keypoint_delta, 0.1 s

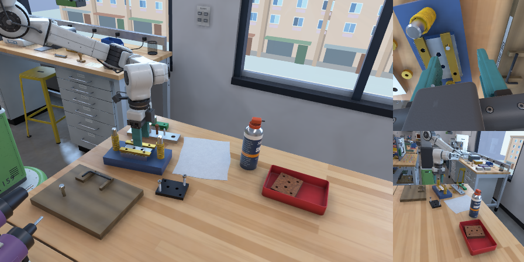R -169 529 820, -1 100 0, -24 0 -97, 52. Base. Camera 667, 2 51 86, 100 -4 0

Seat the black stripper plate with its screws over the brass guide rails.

R539487463510500534492500466 B500500500
